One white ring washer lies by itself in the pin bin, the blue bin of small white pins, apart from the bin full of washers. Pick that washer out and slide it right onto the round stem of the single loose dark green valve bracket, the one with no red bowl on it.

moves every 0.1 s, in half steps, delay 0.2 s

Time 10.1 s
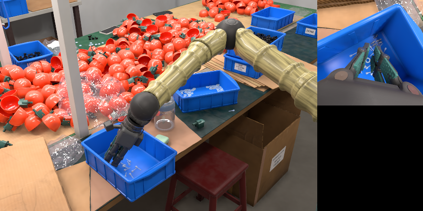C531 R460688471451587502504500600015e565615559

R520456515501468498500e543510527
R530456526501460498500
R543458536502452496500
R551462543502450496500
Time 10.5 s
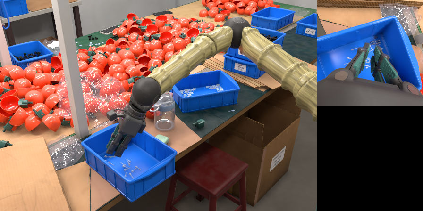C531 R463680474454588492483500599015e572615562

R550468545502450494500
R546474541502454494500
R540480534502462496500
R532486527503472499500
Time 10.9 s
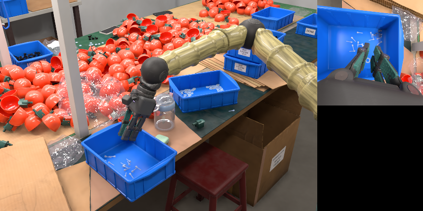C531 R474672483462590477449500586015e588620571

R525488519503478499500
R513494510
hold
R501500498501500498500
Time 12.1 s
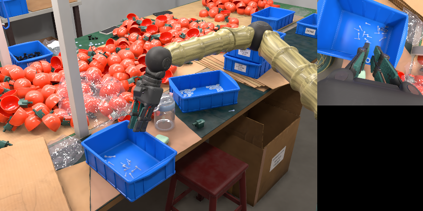C531 R480669488469591471432500574015e596623574

R504508502
R504510502
R502508501
R501506498
R499506497
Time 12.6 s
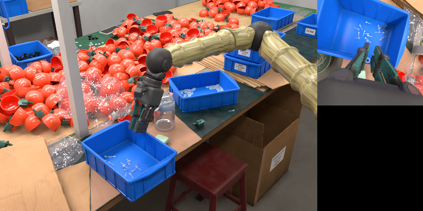C531 R481671489469591471432500574015e597624574

R499506497
R499506497
R499506497
R497506497
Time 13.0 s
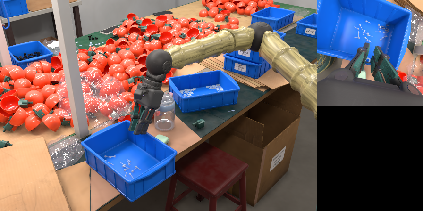C531 R481672489469591471432500574015e597624574

R499506497
R499504497
hold
hold
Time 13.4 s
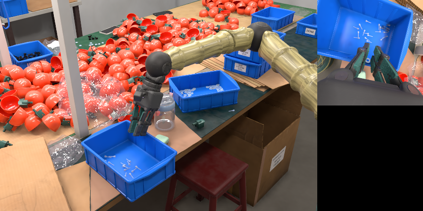C531 R480674488469591471432500574015e596624574

hold
R501482498
R504464500
R527462509507508499500e514502504
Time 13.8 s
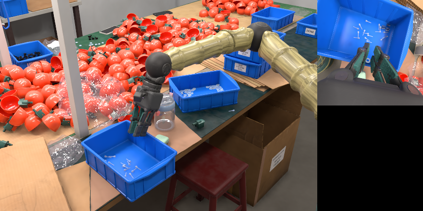C531 R480674488469591471432500574015e596624574

R549472523514514497500e530512511
R567484537519520495500
R581496545520524493500
R586502547521524492500
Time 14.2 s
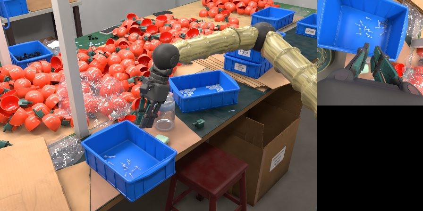C531 R488667492468593480438496578015e600625575

R586504549521524492500
R581508550522524490500
R578512551522524490500
R567522552520522489500
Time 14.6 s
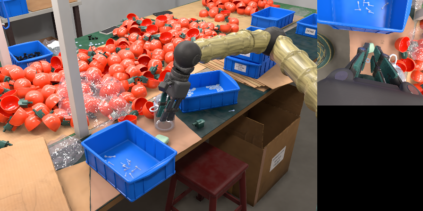C531 R506667502471596500452486587015e612631578

R559530551517520490500
R544532545512514492500
R535532541507508494500
R528532536
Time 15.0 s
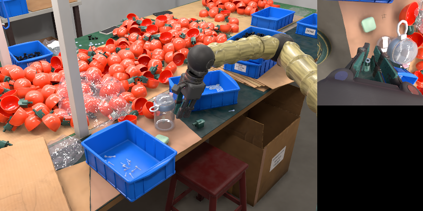C531 R520672513478596516465477591015e622638580

R524530532
R517526527
R513522521
R509514515
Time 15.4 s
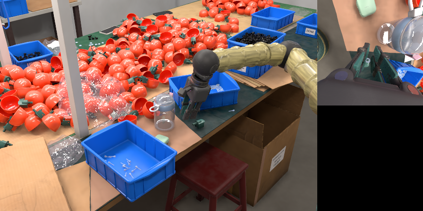C531 R526679521480596517466477591015e631646580

R507508509
R505504504
hold
hold
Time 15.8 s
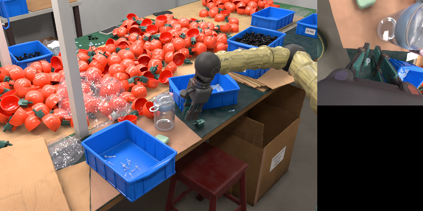C531 R528682524481596518466477591015e636650580

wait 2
R498506495500494504500
R495512491499488508500
R495516491496484509500
R493518491495482511500
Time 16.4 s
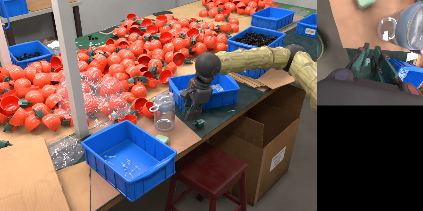C531 R528683524479596517465476590015e637651580

R493518491496486509500
R494516493498492504500
R496512494
R495508496499500502500
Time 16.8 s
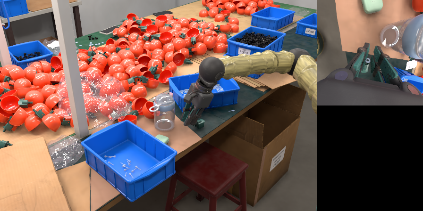C531 R526687522471595512456476587015e642655579

R497504497
hold
hold
hold
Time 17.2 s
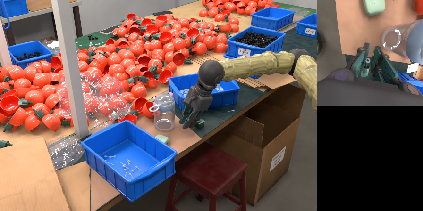C531 R525689521470595511455476586015e642655579

hold
R504500502
R507500503500498500500
R507500503
R506500502
R504502500
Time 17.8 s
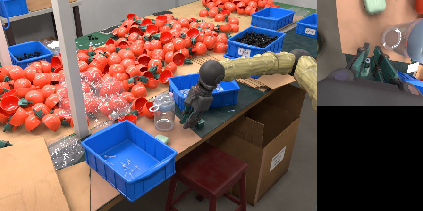C531 R526689521470595511455476586015e643655579

R503502499
R500502500
R500504500
hold
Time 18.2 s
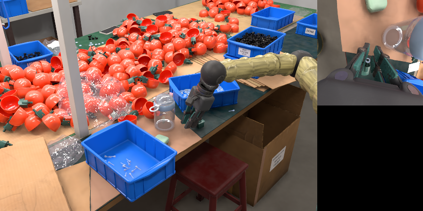C531 R527689522470595511455476586015e645656579

hold
R501500498
hold
hold
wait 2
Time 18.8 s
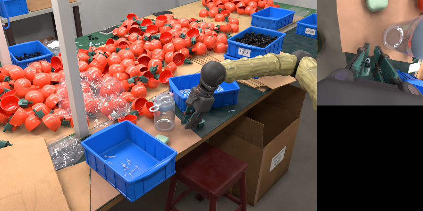C531 R527690522470595511455476586015e645657579

R500498500500500500507
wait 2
R501500498
R499492497
R497480497
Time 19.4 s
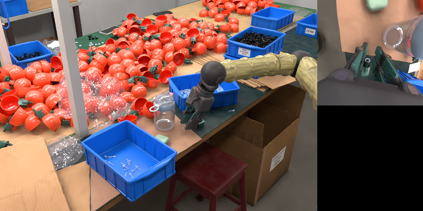C531 R527690522470595511455476586022e645657579

R497474497500504500516
R498482499498510499500
R501490503496520498522
R502494505494528500500
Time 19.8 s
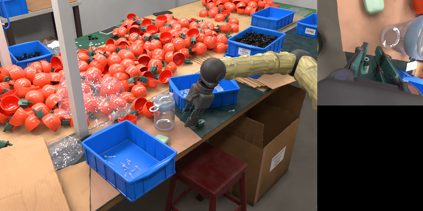C531 R527686522470595511457476587026e643656579

R501492507491536501508
R503490508491546501500
R504488510490554502510
R506488511488560503500
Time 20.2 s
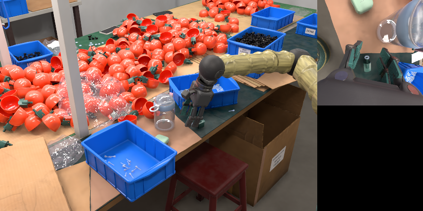C531 R527685523473595513478481596052e642655579

R510490513488564503509
R512492514489566506500
R513496514491564507500
R516502513492562509500
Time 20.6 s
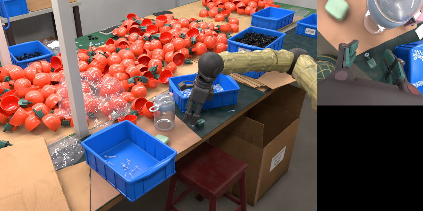C531 R529682526477596516525490596070e641654579

R514506513492558509500
R511506509494552508500
R508506506497544507500
R507506505498534506500
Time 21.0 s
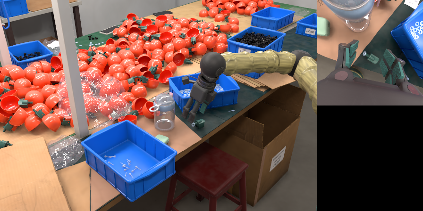C531 R532683529479596520566499575070e643656579

R507506505498524504500
R506508502499514502500
R504506502499506502500
hold
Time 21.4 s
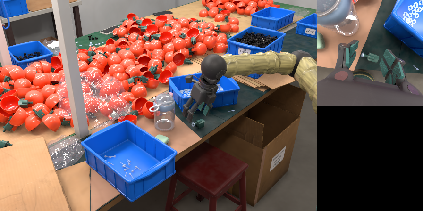C531 R534685530480595524582503558070e644657579

hold
hold
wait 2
R501516498
R498532499
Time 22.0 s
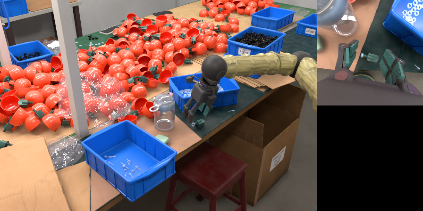C531 R534685531480595524583503556070e645657579

R498532499
R500524500
R501512498
R501502498500502500500
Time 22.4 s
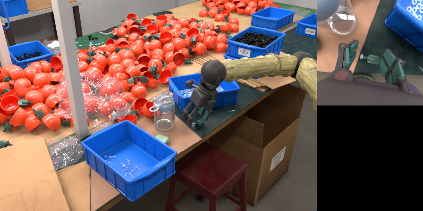C531 R534691531480595524582503556070e646658579

hold
R500498500500500500490
hold
hold
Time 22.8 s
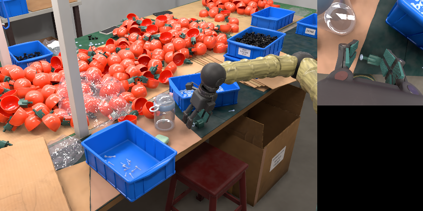C531 R534692531480595524583503556070e646658578

hold
R501500498500500500495
hold
R501498498500500500497
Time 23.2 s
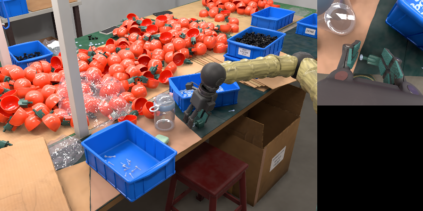C531 R534692531480595524583503556060e646658578

hold
hold
R500500500500500500460
R500500500500500500460
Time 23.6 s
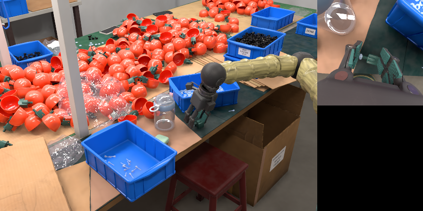C531 R534692531480595524583503556052e646658578

R500500500501500498460
R500500500500500500460
R500500500500500500460
hold
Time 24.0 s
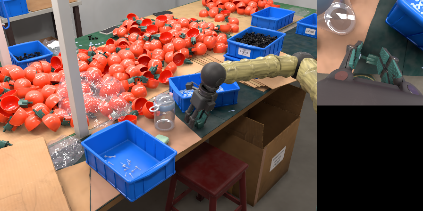C531 R534692531481595524583503556049e646658578

hold
hold
hold
hold
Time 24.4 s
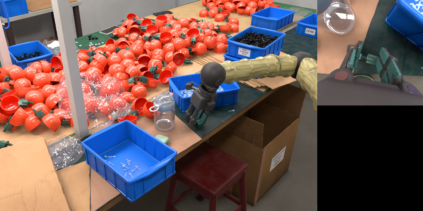C531 R534692531481595524583503556046e646658579

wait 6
R499500497500500500511
hold
hold
R500498500
R504500495
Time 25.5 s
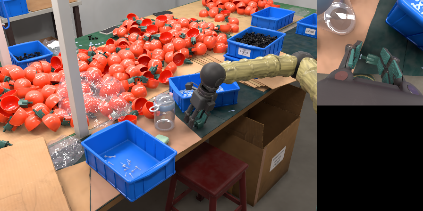C531 R534692531481595524583502556057e646658579

R509504489
R510506487502502501500
R507504488
R503502493500500500500
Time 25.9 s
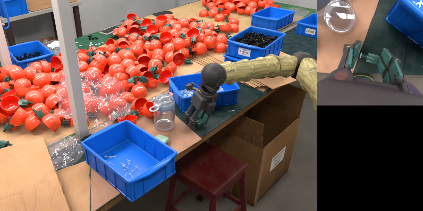C531 R535693530481595524583503556057e646658578

R502500496
hold
hold
hold
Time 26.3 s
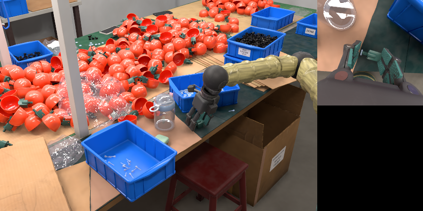C531 R536693528481595524583503556057e646658578

hold
R500500500500500500496
hold
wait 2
R501498498500500500460
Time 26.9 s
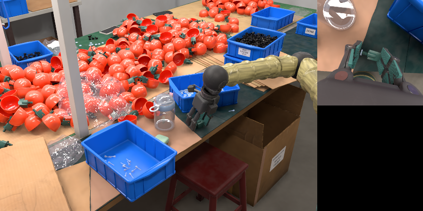C531 R536693528481595524583503556053e646658578

R501498498500500500460
R501500498500500500490
R500500500500500500460
R500498500500500500460
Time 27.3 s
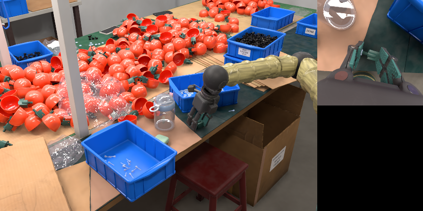C531 R536693528481595524583503555045e646658578

R499498497500500500460
R499500497
hold
hold
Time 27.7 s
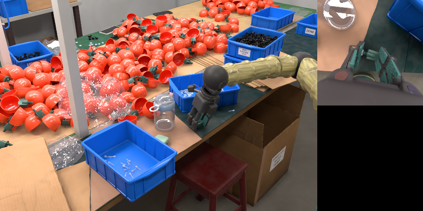C531 R535693528481595524583503556041e646658578

hold
hold
hold
hold
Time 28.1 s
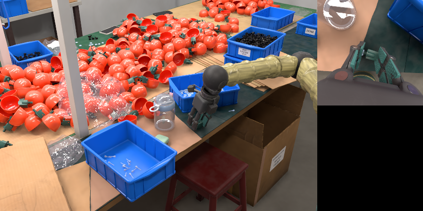C531 R536693528481595524583503556038e646658578

hold
hold
hold
hold
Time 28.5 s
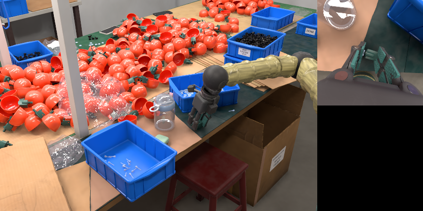C531 R536693528481595524583503556035e646658578

hold
hold
hold
hold
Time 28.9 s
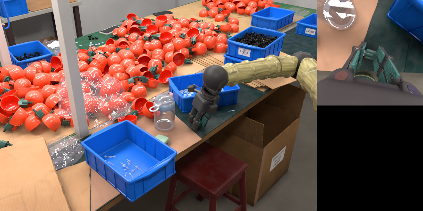C531 R536693528481595524583503556032e646658578

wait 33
R500500500500500500518
hold
hold
hold
hold
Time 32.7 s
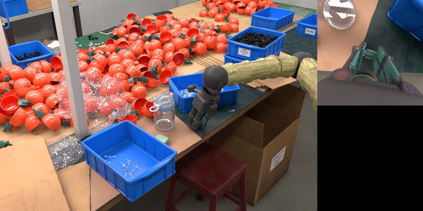C531 R535693528481595524583503556031e646658578

hold
R501496498500500500520
R504484495
R505470493
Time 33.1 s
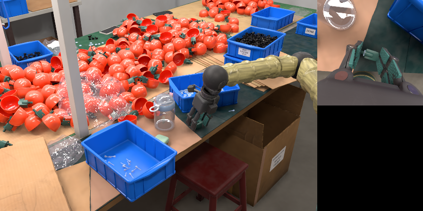C531 R535693528481595524583503555053e646658578

R506456492
R506446492
R505442493
R502446496
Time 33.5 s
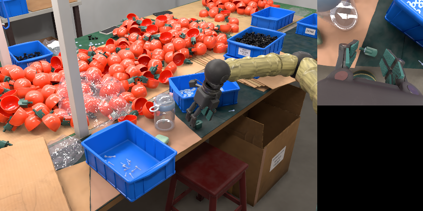C531 R537686527481595524583503556070e645657579

R501454498
R501466498
R501482498
hold
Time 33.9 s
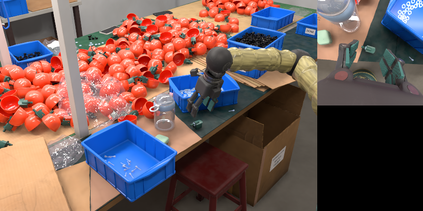C531 R537675526481595524583503556070e642655579

hold
hold
hold
hold
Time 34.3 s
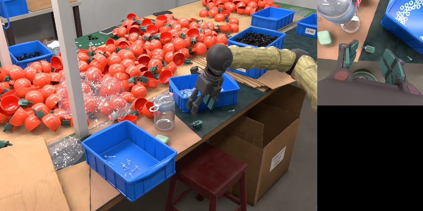C531 R537674526481595524583503556070e641655579

hold
hold
hold
hold
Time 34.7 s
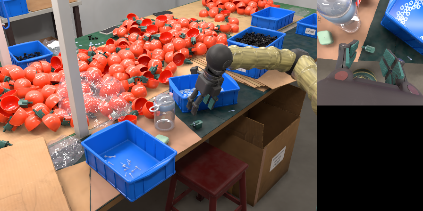C531 R537674526481595524583503556070e641655579

done
